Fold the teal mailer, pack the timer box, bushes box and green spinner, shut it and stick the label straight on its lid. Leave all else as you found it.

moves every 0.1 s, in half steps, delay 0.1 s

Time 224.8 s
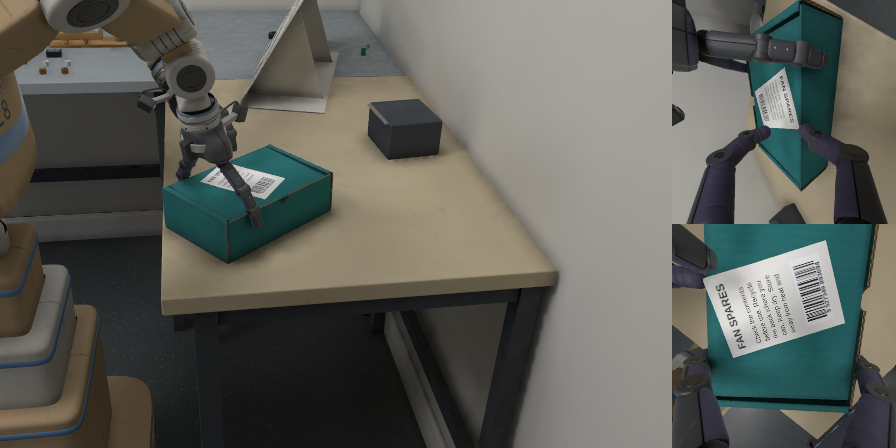C531 R463646502513598516576501435126t500416640i500583641e435548446 L461637528560562449454579541032t500525646i500477647e412568615

L500490498t500497500
L501490496t500497499
L501492496t500497499
hold
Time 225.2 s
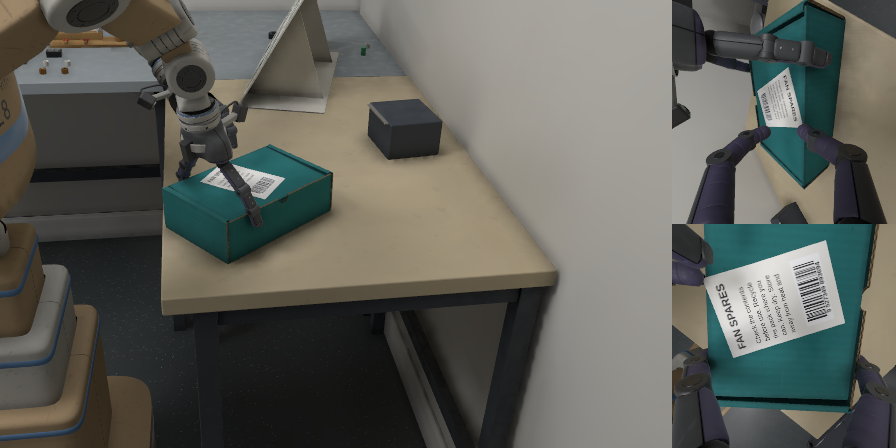C531 R463646502513598516576501435126t500416640i500583641e435548446 L462636528560562449454579541030t500523646i500477647e412567614

hold
R498500500 L493498502
R498502500 L488500507
L488506507
L493512502t500501500
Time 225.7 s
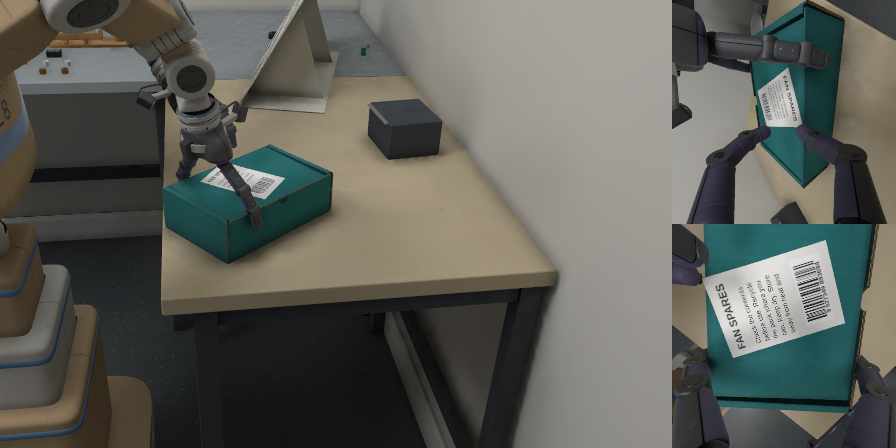C531 R463646502513598516576501435126t500416640i500583641e435548446 L461635529560562449454579541029t500522646i500477647e412567615

L498512500
L501510496
L503504495
L504500493
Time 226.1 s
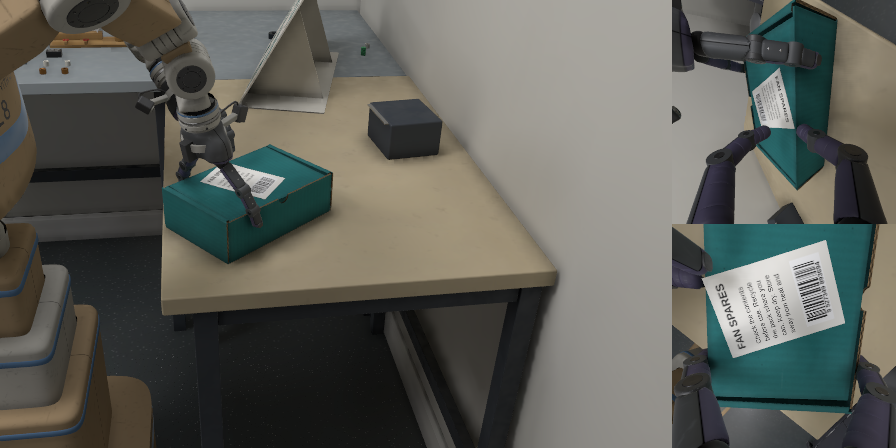C531 R463646502513598516576501435126t500416640i500583641e435548446 L460638529560562449454579541030t500523646i500477647e412570616

L506496493
L506496493
L504494493
L503492495
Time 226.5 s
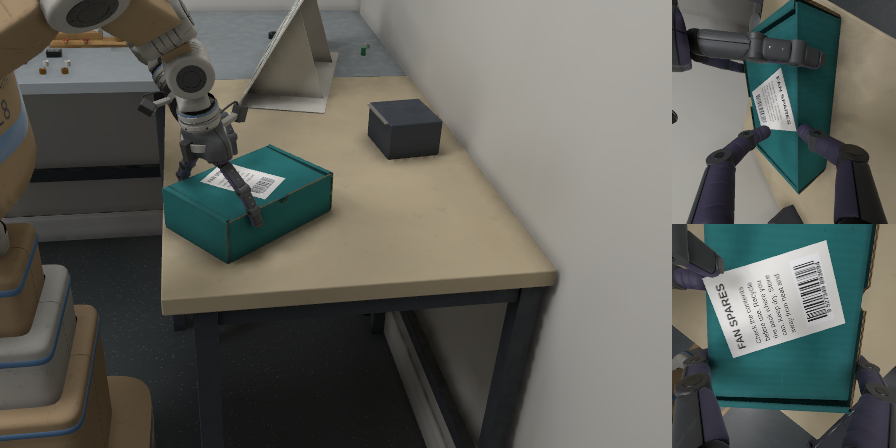C531 R463646502513598516576501435126t500416640i500583640e435548446 L461638528560562449454579541031t500524646i500477647e413570615

L503490495
L501490494t500498500
L501490494t500497500
L501488494t500496500
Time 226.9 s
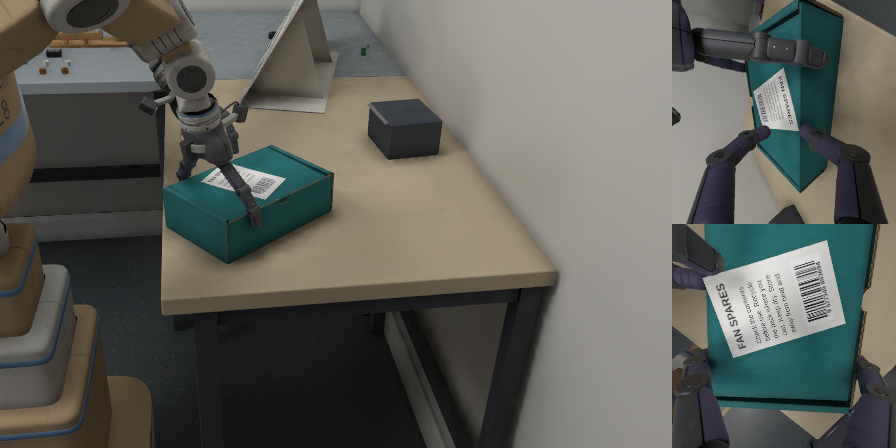C531 R463646502513598516576501435126t500416640i500583640e435548446 L462638528559562449453578541033t500527646i500477647e413569614

L501488494t500494500
L499486496t500493499
L499486496t500491498
L499486496t500491498e499490496
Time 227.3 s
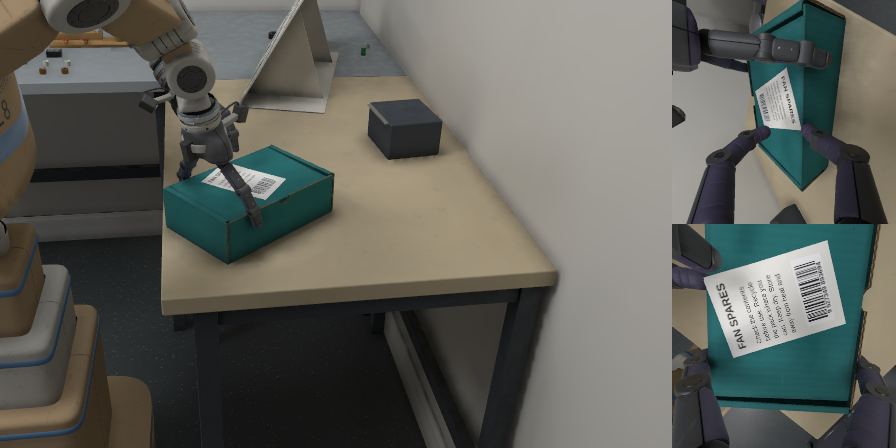C531 R463646502513598516576501435126t500416640i500583640e435548446 L462636528559562449453578541035t500528648i500477647e413568614

L501488494t500492498
L501488494
hold
hold
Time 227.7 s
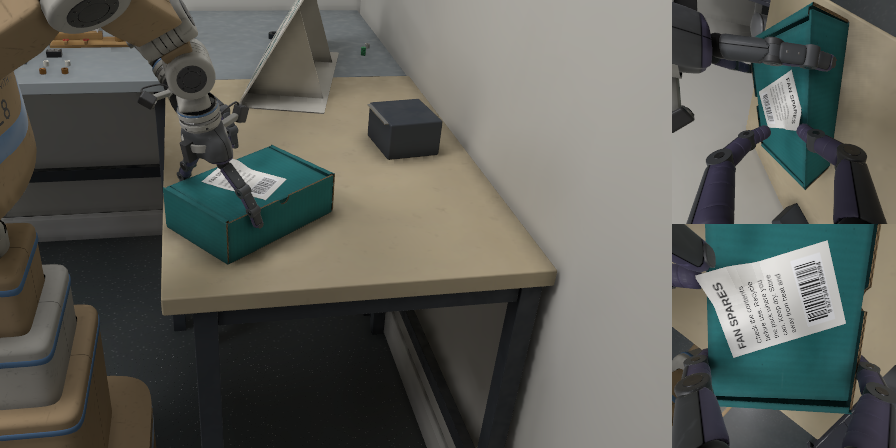C531 R463646502513598516576501435126t500416640i500583640e435548446 L462635527559562449453578541029t500522646i500477647e412566613

hold
L499494498506506491500
L495494495512514484500t500497499
L496496493513518479500
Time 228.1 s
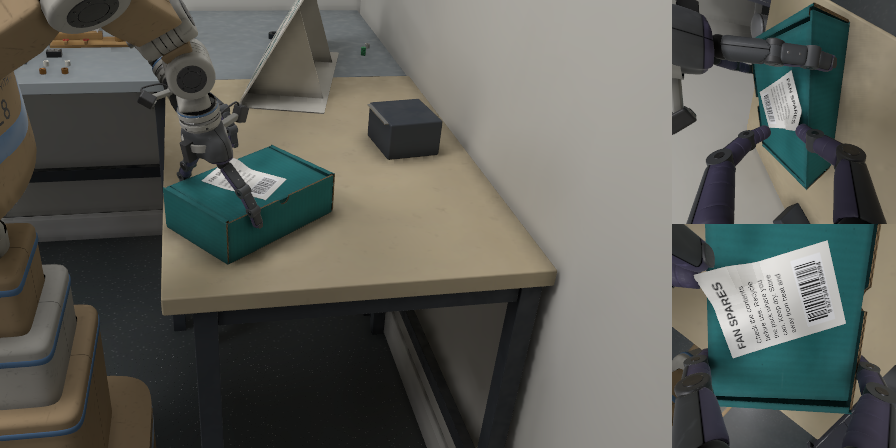C531 R463646502513598516576501435126t500416640i500583640e435548446 L462634527560562449456579543028t500522646i500477647e412566613

L493496494513520479500t500498499
L493496494513518480500t500499499
L494496492513518480500
L494498492515520481500t500499500
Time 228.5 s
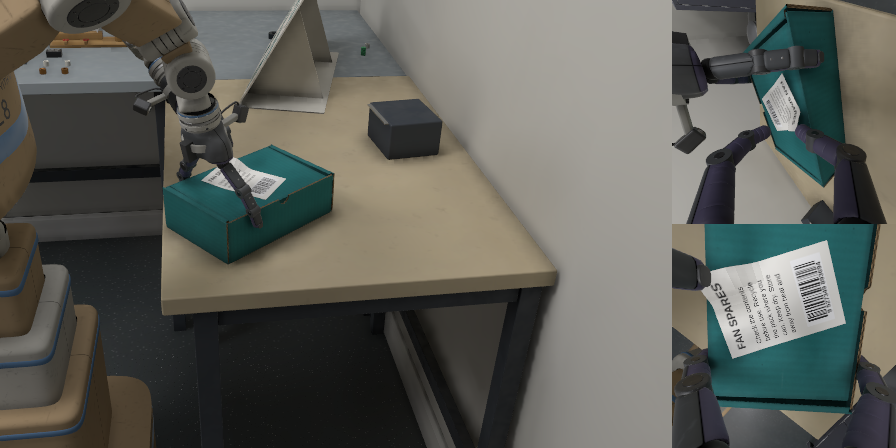C531 R463646502513598516576501435126t500416640i500583640e435548446 L461634526562558447474579556028t500521645i500477647e412568614

L493498494515520481500t500500501e499506504
L495498495515520481500t500501501e499506506
L495500495514520483500
L495500495514520483500t500503501
